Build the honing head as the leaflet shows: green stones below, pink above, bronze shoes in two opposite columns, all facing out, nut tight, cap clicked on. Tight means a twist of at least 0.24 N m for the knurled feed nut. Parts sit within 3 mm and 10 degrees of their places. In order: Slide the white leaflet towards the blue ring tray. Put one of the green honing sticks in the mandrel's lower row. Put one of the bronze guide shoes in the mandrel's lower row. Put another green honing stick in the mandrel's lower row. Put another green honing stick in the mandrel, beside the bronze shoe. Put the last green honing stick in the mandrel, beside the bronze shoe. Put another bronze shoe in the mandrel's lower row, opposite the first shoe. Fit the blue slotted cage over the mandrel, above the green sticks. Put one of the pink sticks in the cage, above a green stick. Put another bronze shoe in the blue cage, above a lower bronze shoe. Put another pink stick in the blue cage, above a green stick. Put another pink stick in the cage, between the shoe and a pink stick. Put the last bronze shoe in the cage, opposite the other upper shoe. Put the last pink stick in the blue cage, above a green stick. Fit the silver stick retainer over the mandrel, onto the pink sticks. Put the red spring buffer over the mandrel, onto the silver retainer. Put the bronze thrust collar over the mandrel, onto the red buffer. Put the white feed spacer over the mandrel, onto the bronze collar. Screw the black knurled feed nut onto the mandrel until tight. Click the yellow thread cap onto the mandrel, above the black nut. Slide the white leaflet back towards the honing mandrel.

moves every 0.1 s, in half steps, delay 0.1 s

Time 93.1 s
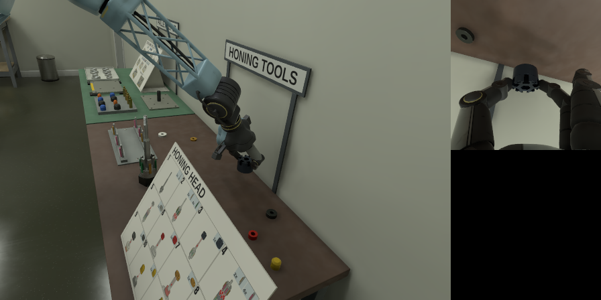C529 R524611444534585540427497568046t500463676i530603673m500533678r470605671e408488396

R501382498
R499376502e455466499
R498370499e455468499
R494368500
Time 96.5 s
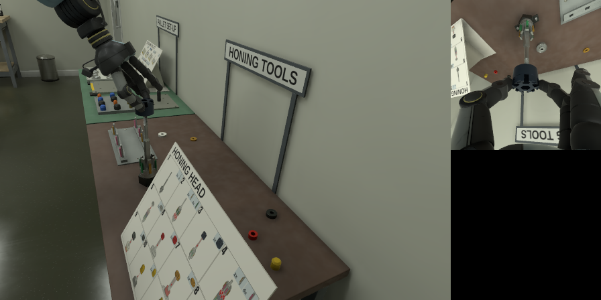C529 R442571446552585501502498600046t500463676i530602674m500533678r470598676e343453369

R498518504500496500500
R498532504
R499544502
R498562499
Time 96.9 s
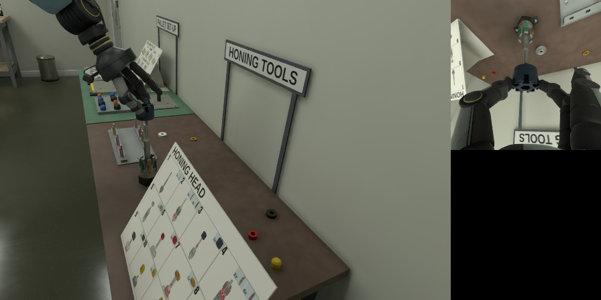C529 R442576447552585502500498600046t500463676i530602674m500533678r470598676e343453371

R498574499
R498572499
R500564500
R498548499
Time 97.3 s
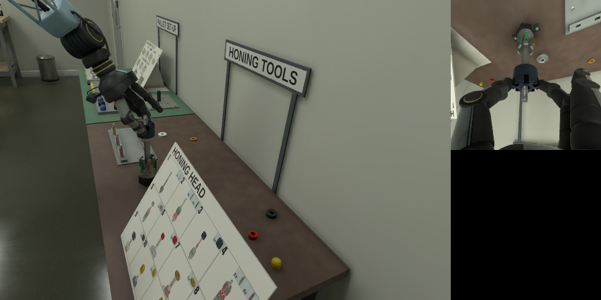C529 R442592447552585502500498600046t500463676i530602674m500533678r470598676e345456382

R498532499
R498514499
hold
hold
